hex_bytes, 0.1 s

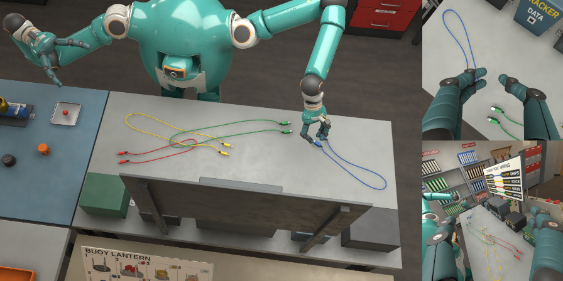R -447 1027 778, 81 14 -56, -58 22 -78, 126, tips 0 -75 146, 12 74 147, -12 74 147. L 376 1320 662, 22 90 -37, -90 3 -44, 20, tips 0 19 145, 12 -18 146, -12 -18 146. Base. Camera 1469, -1 90 44, 100 1 0

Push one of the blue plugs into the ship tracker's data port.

80080080080080080000080080080080080080080080080079D7887E98467A9703D62800800800800800800800800800800800800
